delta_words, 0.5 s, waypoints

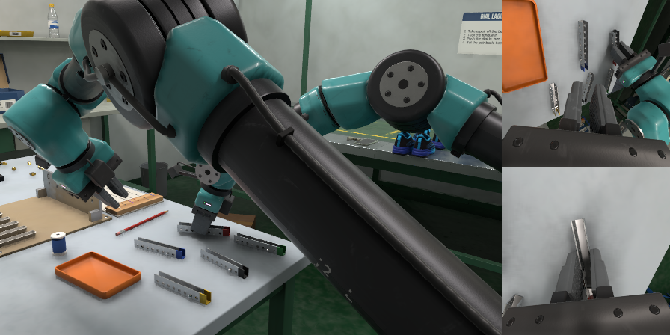R -103 394 903, -32 93 18, 16 -14 98, 14. L -243 269 735, 38 79 47, 50 -61 61, 14. Camera 420, 1 27 96, 100 -3 0

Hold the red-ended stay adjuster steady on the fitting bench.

R right 4 near 7 ccw 20 close 14 L right 21 down 9 away 24 tipaway 0
